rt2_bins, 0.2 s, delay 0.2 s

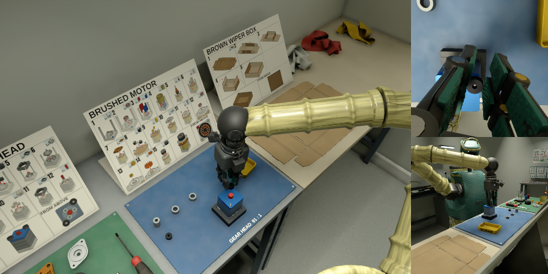R 580 -139 112, 1 1 -100, 5 -100 -1, 19. Camera 113 147 890, 61 -28 -74, -40 -92 1

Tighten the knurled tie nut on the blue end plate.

0 124 124 128 129 128 42 225
